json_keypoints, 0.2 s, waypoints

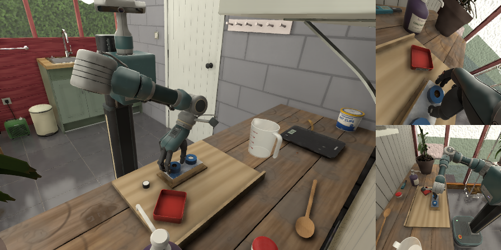R 486 -69 65, 0 0 -100, 8 -100 0, 55, tips 15 12 125, 24 81 125, 6 82 126, -10 41 66, -22 39 60. Base. Camera 926 -426 507, -65 61 -45, 67 74 3
{"arm": {"points": [485.8, -68.8, 184.9, 482.8, -31.5, 64.9, 488.8, -106.1, 64.9], "thumb": [14.7, 11.7, 124.5], "index": [24.1, 81.3, 125.4], "middle": [5.9, 81.9, 125.5], "ring": [-10.1, 40.5, 65.7], "little": [-21.6, 38.8, 59.8]}, "base": [0.0, 0.0, 0.000]}

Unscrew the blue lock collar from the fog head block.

{"arm": {"points": [486.3, -68.6, 184.4, 500.8, -34.4, 64.2, 470.8, -103.5, 64.6], "thumb": [14.7, 11.0, 124.5], "index": [24.0, 80.9, 125.3], "middle": [5.9, 82.1, 125.5], "ring": [-10.1, 40.5, 65.3], "little": [-21.3, 38.7, 59.8]}, "base": [-0.8, -0.4, 0.000]}
